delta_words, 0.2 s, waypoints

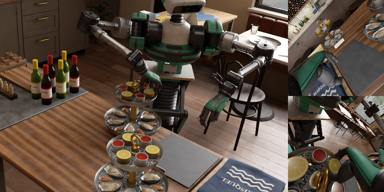R 102 813 1596, 0 100 1, 93 0 37, 47, tips 15 14 124, 24 76 125, 6 76 125, -10 42 56, -22 42 51. L 373 841 1409, 1 100 1, 76 -1 65, 50, tips 15 -14 125, 24 -79 125, 6 -79 125, -10 -40 66, -21 -39 60. Base. Camera 1061, 4 46 88, 100 -9 0

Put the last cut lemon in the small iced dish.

R up 1 open 4t500499500i500503500m500503500r500500500l501499501 L right 0 open 1t500500499i500501500m500500500r500501499l500500500 B500500500
